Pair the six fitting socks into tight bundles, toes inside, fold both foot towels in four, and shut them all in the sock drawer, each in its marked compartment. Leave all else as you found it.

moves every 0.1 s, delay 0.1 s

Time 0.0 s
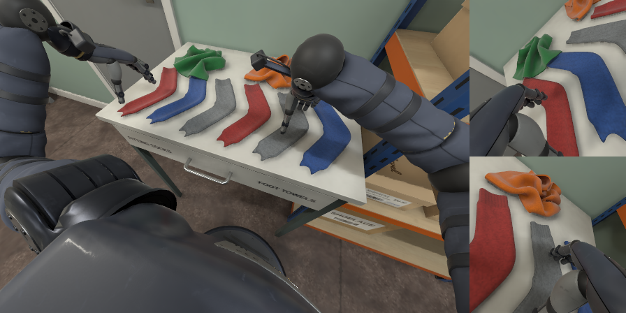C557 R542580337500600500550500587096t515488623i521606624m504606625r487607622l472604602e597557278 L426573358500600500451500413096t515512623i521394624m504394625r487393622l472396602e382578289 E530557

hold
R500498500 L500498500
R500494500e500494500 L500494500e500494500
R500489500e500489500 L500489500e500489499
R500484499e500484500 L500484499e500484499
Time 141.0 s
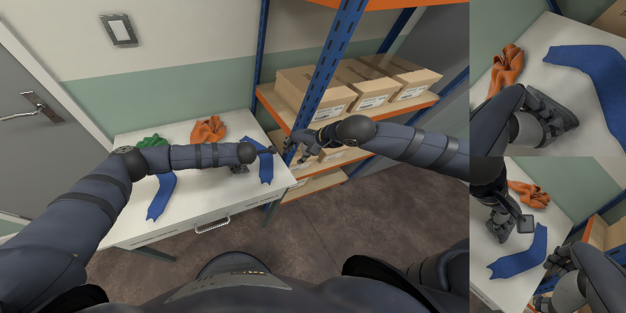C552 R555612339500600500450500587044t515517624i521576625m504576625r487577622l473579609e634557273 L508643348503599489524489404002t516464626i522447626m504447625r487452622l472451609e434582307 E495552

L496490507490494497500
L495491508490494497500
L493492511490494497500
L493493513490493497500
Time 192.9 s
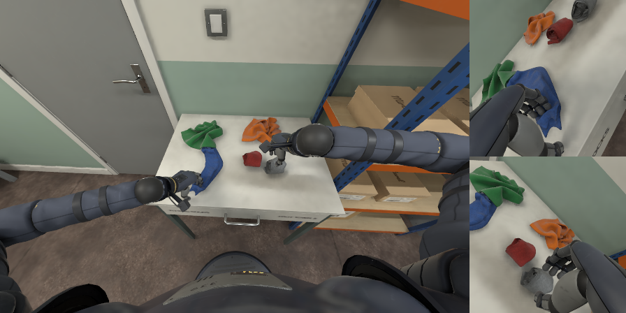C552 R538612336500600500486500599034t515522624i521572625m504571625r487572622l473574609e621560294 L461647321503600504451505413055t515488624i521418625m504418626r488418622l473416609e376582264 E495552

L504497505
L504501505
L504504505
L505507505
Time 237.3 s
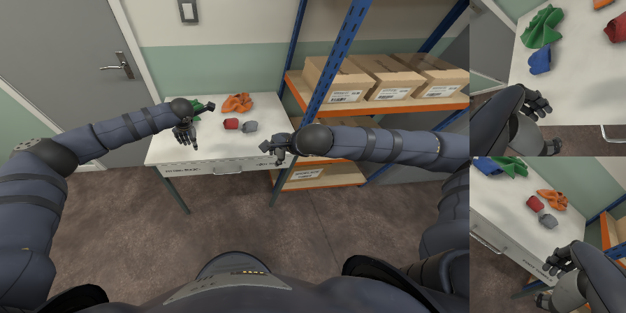C552 R537612336500600500486500599034t515522624i521572625m504571625r487572622l473574609e621560294 L457625364511598482552479417041t515481624i521425625m504425625r488425622l472423609e402568299 E495552

L506500491503502501500t500496500i500504500m500505500r499505500l500506500
L512500482506504503500r500505500
L515502477507505504500t500496500i500504500m500505500r500504500
L516504477508505503500t500497500i500504500r500502500
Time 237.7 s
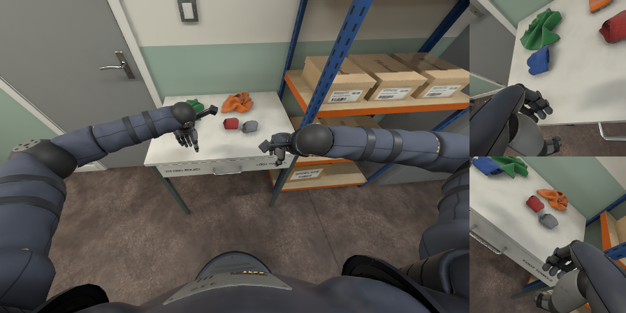C552 R537612336500600500486500599034t515522624i521572625m504571625r487572622l473574609e621560294 L460626359508599488549485414034t515478624i521429625m504430625r487430622l472429609e401569298 E495552

L517505478508505503500t500501500i500499500m500501500
L518507478508506504500t500491498i500504499m500503499
L519509480509506505500t500498500i500501500m500501500e508504504
L520510481509506505500t500492499i500504500m500502500e510506505
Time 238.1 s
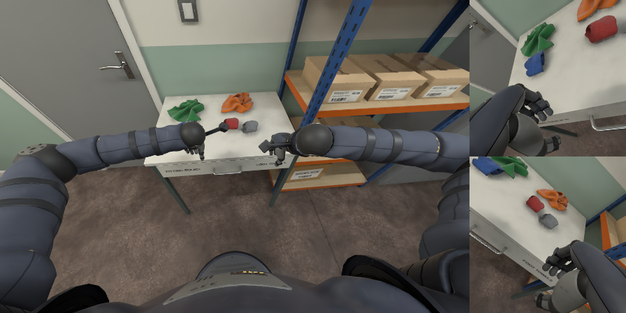C552 R537612336500600500486500599034t515522624i521572625m504571625r487572622l473574609e621560294 L467628349502600500542499409025t515473623i521432625m504433625r487431622l472429609e402572298 E495552

L520511484509507504500t500502501i500500501m500499500e512510504
L520513487510507504500m500499500e513512504
L520514491510507504500e517512505
L521515494510507504500e519511506
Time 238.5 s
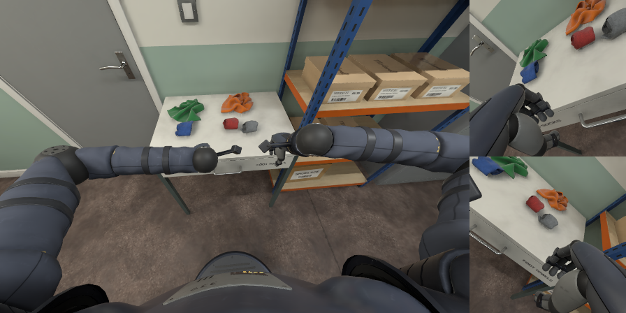C552 R537612336500600500486500599034t515522624i521572625m504571625r487572622l473574609e621560294 L476633344496599515533516407026t515473624i521433626m504433625r487431622l472429609e408577300 E495552

L522518497510506503500
L524521500510506502500
L524524503509506502500
L523527505509506502500
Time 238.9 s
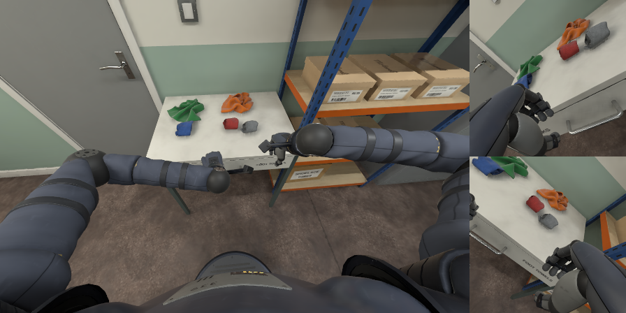C552 R537612336500600500486500599034t515522624i521572625m504571625r487572622l473574609e621560294 L486642344493595530522531408026t515474624i521433626m504432625r487431622l472429609e418584302 E495552

L520529505509506501500e522516500
L517528506509506501500e520514499
L513526508509506501500e516514497
L509526508508506501500e513514496
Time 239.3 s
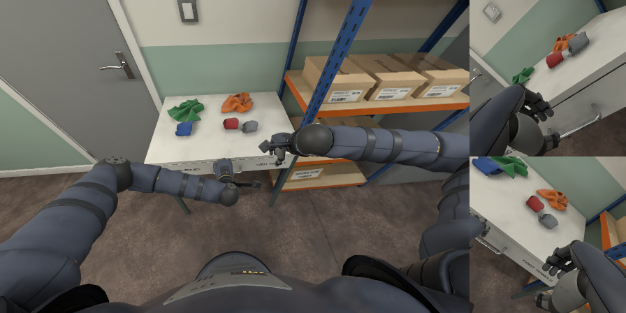C552 R537612336500600500486500599034t515522624i521572625m504571625r487572622l473574609e621560294 L494654347494590543513544411026t515474624i521433626m504432625r487431622l472429609e427591302 E495552

L504524509505504501500e510512496
L501521510e508510496
L499519512501500500500e507507497
L498517512
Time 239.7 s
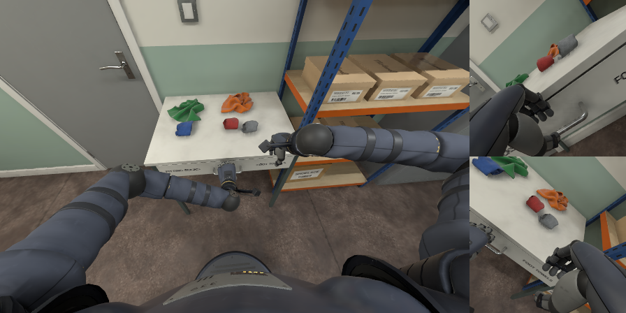C552 R537612336500600500486500599034t515522624i521572625m504571625r487572622l473574609e621560294 L496664352495587549508549413026t515474624i521433626m504432625r487431622l472429609e431595300 E495552

L499510508
hold
hold
hold
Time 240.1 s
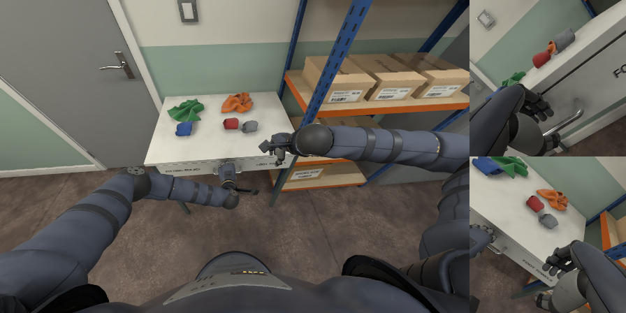C552 R537612336500600500486500599034t515522624i521572625m504571625r487572622l473574609e621560294 L496667354495587550509550414026t515474624i521433626m504432625r487431622l472429609e432596300 E495552

hold
L499503501
L499506503e499506496
L500507504500501500500e499509494
L499507504e499509494
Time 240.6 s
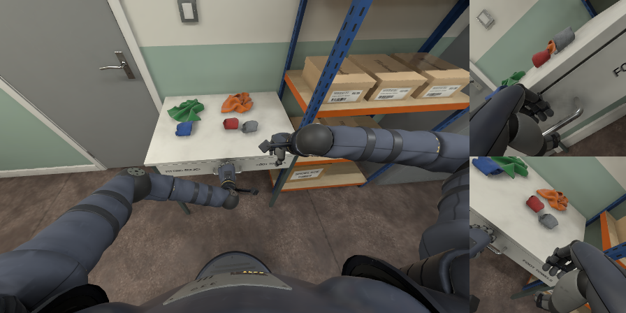C552 R537612336500600500486500599034t515522624i521572625m504571625r487572622l473574609e621560294 L496669355495587550508550414026t515474624i521433626m504432625r487431622l472429609e432598298 E495552

L499508504
L499508504
L500507503
L500506503
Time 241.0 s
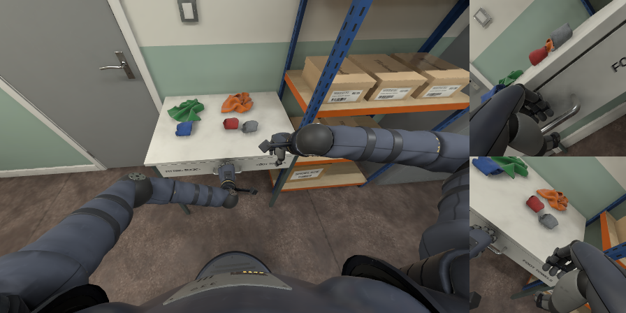C552 R537612336500600500486500599034t515522624i521572625m504571625r487572622l473574609e621560294 L495672357495587550508550414026t515474624i521433626m504432625r487431622l472429609e433600297 E495552

L500503502
hold
hold
Lt500496500i500506500m500504500r500505500l500505500
hold
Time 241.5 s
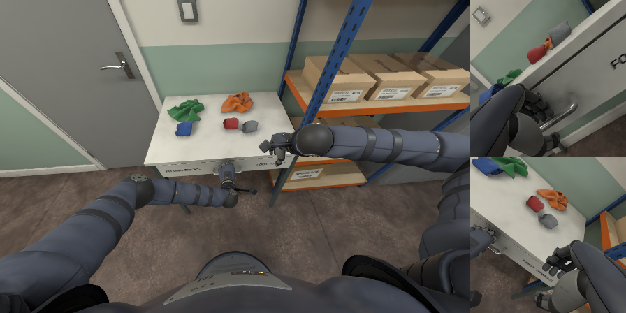C552 R537612336500600500486500599034t515522624i521572625m504571625r487572622l473574609e621560294 L495674358496587550508550414026t515474624i521433626m504433625r487432622l472429609e433601297 E495552

Lt500496500i500506500m500505500r500505500l500505500
Lt500496500i500506499m500505500r500505500l500505500
Li500506500m500505500r500505500l500505500
Lt500496500i500505500m500505500r500506500l500505500
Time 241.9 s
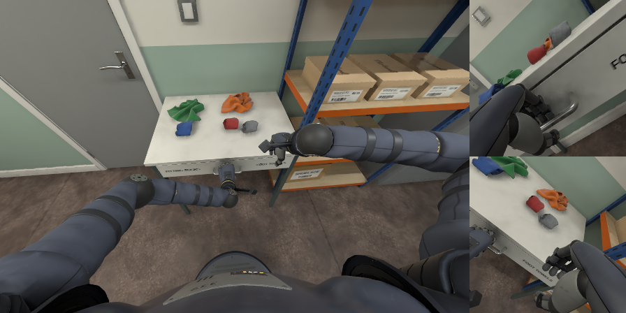C552 R537612336500600500486500599034t515522624i521572625m504571625r487572622l473574609e621560294 L495674358495587550508550414013t515468624i521441625m504439625r487439622l472437609e433601297 E495552

Lt500496500i500505500m500505500r500506500l500505500
Lt500496500i500506500m500505500r500506500l501505500
Lt500496500m500505500r500506500l501505500
Lt499496500i500501499m500505500r500501499l500505500
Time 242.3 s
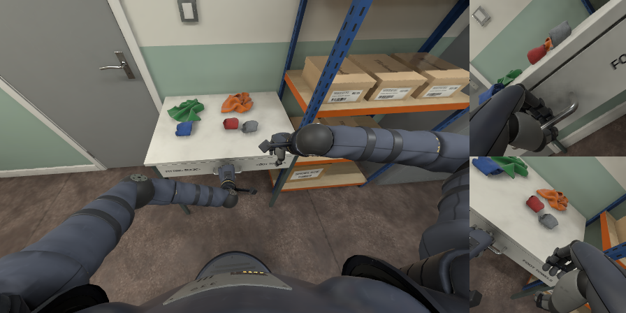C552 R537612336500600500486500599034t515522624i521572625m504571625r487572622l473574609e621560294 L495673358495587550508550414004t515464624i521446627m504445625r487445622l472443609e433601297 E495552

Lt501488496i499510496m500502499r501503499l500507500
Lt503475489i499517493m500504497r501505498l500504500
Lt505464481i498522489m501506495r501505498l501502499
Li498520490l501502499
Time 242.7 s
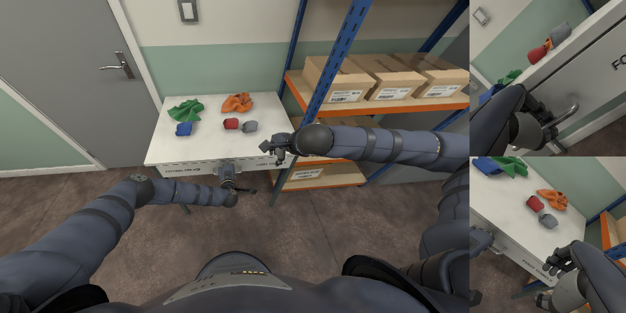C552 R537612336500600500486500599034t515522624i521572625m504571625r487572622l473574609e621560294 L495673358495587550508550414000t516464624i522449626m504450624r488448622l472448610e433601297 E495552

Lm500504498
Lt504467483i498518491l501503499
Lt504468483
hold
hold
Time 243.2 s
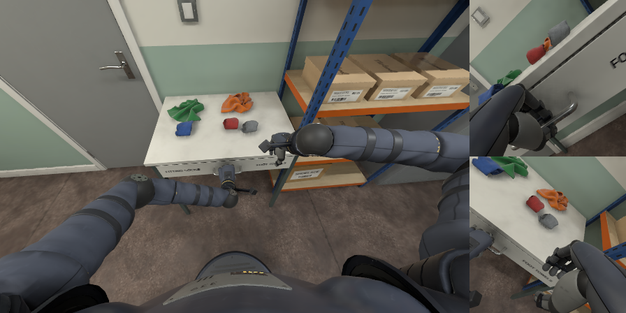C552 R537612336500600500486500599034t515522624i521572625m504571625r487572622l473574609e621560294 L495674358495587550507550414000t515461623i519449625m504450623r488448621l472446609e433601297 E495552

hold
hold
L500497499
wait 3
L500497497
L500497493
L501497489
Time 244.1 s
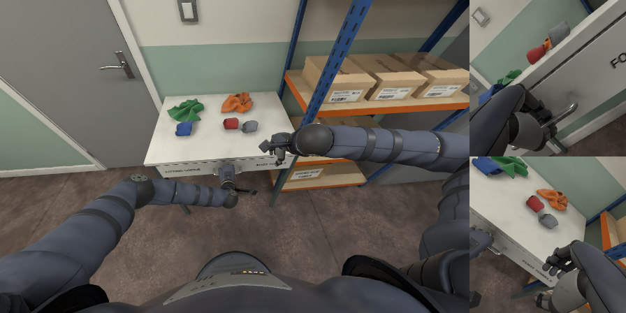C552 R537612336500600500486500599034t515522624i521572625m504571625r487572622l473574609e621560293 L495674356495587550507550414000t515461623i519449625m504450623r488448621l472446609e433601296 E495552

L501497487
L501497487
L501497487
L501497486
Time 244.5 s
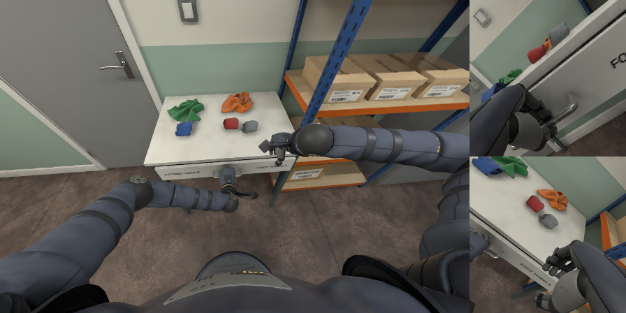C552 R537612336500600500486500599034t515522624i521572625m504571625r487572622l473574609e621560293 L496674352495587550507550414000t515461623i519449625m504450623r488448621l472446609e432602295 E495552

L501497485
L501498485
L501498485
L501498484
